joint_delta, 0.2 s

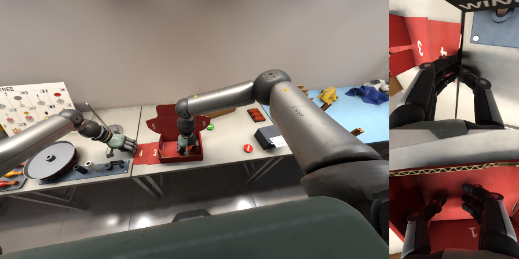R joints 89 12 -113 91 -66 -1 83, 492 -27 21, 0 0 -100, 7 100 0, 30, tips 0 -25 145, 23 24 147, 0 23 147, -23 23 146. L joints 64 54 -79 80 -67 15 19, 537 275 19, -3 -50 -87, 6 87 -50, 0, tips 0 8 145, 23 -2 146, 0 -6 147, -23 -2 146. Torso joints 746. Base. Head -9 52. Camera 127 -9 666, 61 -9 -78, -15 -99 0

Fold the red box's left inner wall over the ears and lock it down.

R491500493495510492494498t500503500i500500501m500501501r500500500 L500495501502500498505500t500495498i500500500m500504498r500501499 T499 B500500500 E501500
